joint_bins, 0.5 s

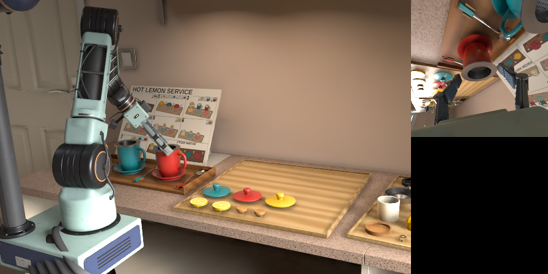R joints -13 26 23 106 -56 59 -65, 542 126 923, 41 -43 -81, 72 69 0, 104. Torso joints 259. Base. Camera -829 -866 1411, 82 50 -27, 50 -86 -6

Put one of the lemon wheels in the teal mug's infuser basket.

139 112 133 128 146 131 105 186 128 128 128 128
